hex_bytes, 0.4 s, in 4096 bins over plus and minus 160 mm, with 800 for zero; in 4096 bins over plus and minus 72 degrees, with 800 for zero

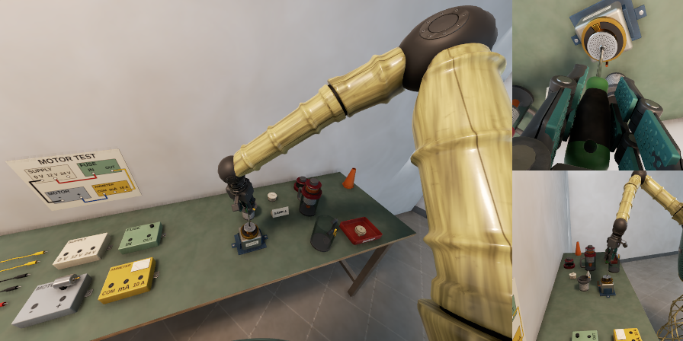R -40 504 498, 14 95 28, -91 1 41, 31. Base. Camera 1619, 0 55 83, 100 0 0

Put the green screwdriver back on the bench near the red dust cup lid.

7DD7EA7957C37FF746FFC800800800
